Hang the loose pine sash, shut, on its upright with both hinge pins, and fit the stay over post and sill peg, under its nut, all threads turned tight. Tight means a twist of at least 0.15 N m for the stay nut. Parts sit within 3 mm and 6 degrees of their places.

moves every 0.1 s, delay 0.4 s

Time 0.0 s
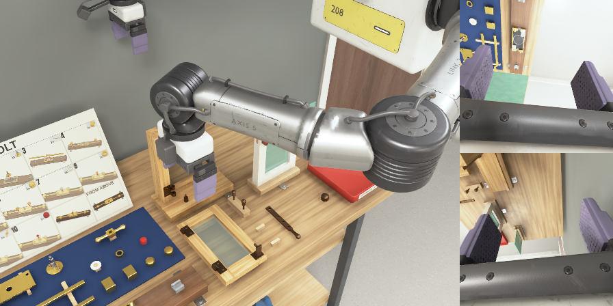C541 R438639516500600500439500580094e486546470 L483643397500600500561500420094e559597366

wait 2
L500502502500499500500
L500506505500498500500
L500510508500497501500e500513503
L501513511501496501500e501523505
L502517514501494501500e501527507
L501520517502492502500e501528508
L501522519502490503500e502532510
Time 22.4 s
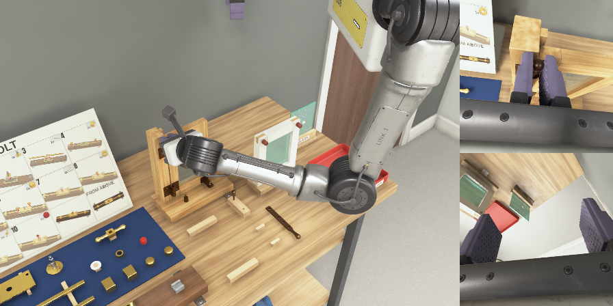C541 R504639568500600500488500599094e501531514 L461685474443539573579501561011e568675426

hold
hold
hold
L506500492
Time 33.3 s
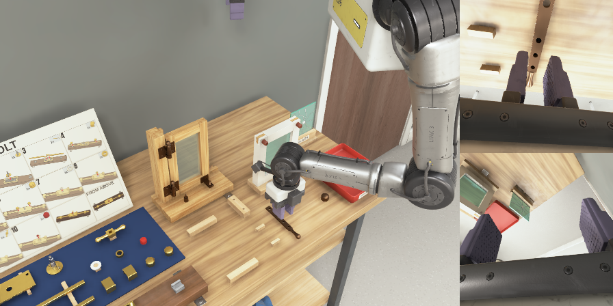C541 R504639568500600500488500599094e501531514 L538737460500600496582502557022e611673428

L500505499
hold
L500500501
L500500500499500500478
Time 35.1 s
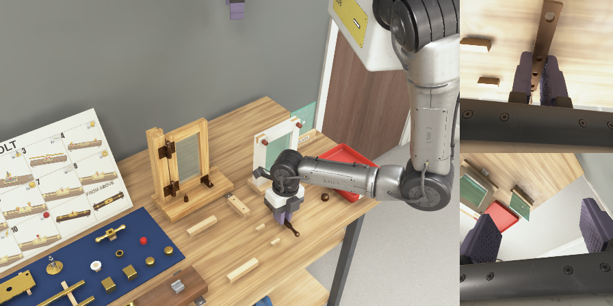C541 R504639568500600500488500599094e501531514 L537741460499600496587503550013e609674427

L464494500501532499500
L469495503500531499500
L471496505500531499500
L474498508500532499500
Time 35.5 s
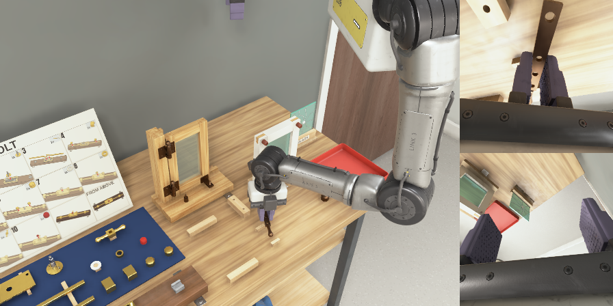C541 R504639568500600500488500599094e501531514 L523737458499600496599502510013e595676419

L475500510500532500500e464494494
L476502512500531500500
L476503512501530499500
L480506512501525499500
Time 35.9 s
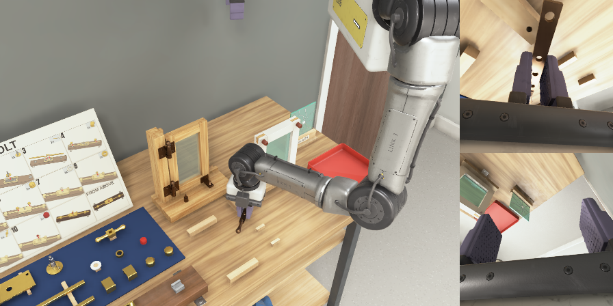C541 R504639568500600500488500599094e501531514 L510735459499600497594500466013e579675415

L486508509500518499500
L493509505500510500500
L497507503500503500510
L500505500500500500500
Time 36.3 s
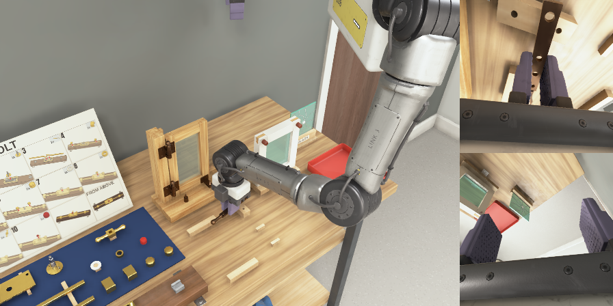C541 R504639568500600500488500599094e501531514 L501736464499600498570499429013e564672414

hold
hold
L501500500
hold
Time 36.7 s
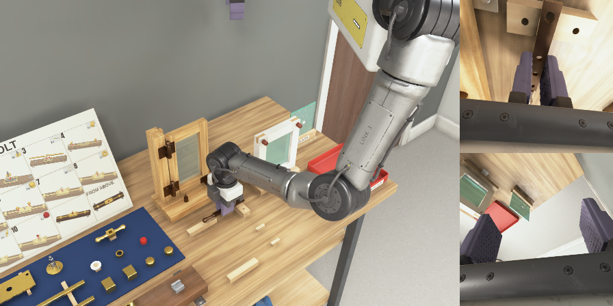C541 R504639568500600500487500599094e501531514 L498740466499600498561499421013e559671416

hold
hold
L501500502509500507500
L501499503517500513500
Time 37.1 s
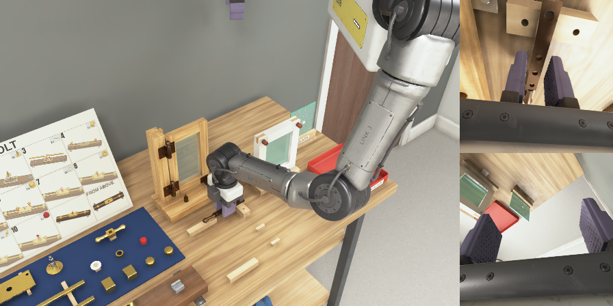C541 R504639568500600500488500599094e501531514 L498740466499600498561499421023e559671416

L504501501519501514500
L501502502516501512476
L500502502510500508500
hold
hold
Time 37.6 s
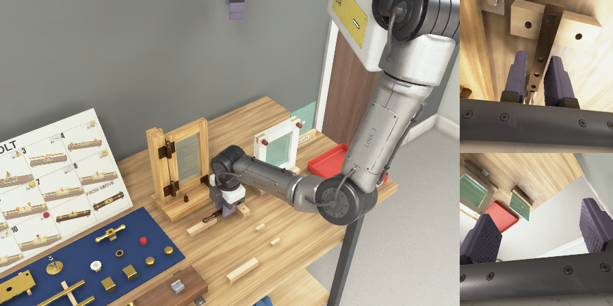C541 R504639568500600500488500599094e501531514 L498740467490599509561513422023e564672413

hold
hold
hold
hold
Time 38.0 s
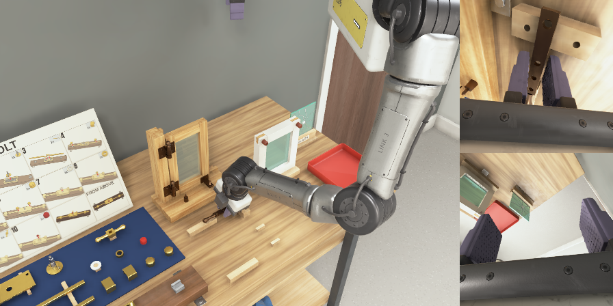C541 R504639568500600500488500599094e501531514 L499740467479595524558532425015e570672408

L499492501
L497484502e496497494
L488480505501500500500
L477482510
L464483519
